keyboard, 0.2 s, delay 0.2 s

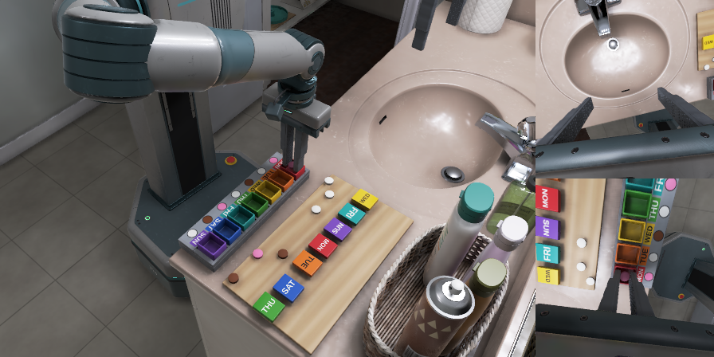R 51 672 658, 0 100 0, -78 0 62, 18. L 355 483 860, 0 100 0, -70 0 -71, 128. Camera 726, 0 74 67, 100 0 0

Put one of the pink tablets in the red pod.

R> r1 z36
